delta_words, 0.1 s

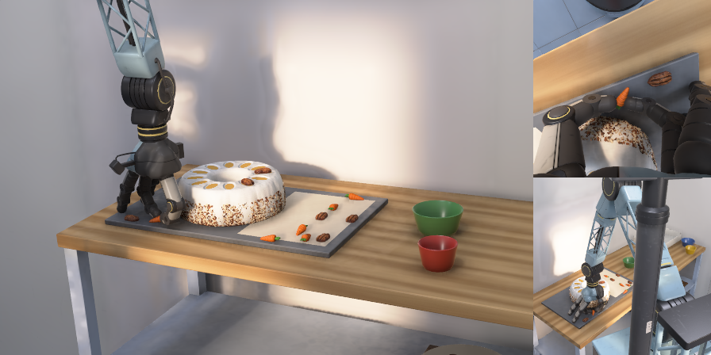R -258 651 1718, -1 100 1, -61 -2 79, 10, tips 0 -20 158, 30 112 166, 0 13 160, -30 117 164. Base. Camera 669, -2 32 95, 100 6 0

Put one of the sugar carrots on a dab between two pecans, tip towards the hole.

R left 4 down 1 away 4 ccw 1 close 3t500501499i500500500m500499500r500497501 B500500500
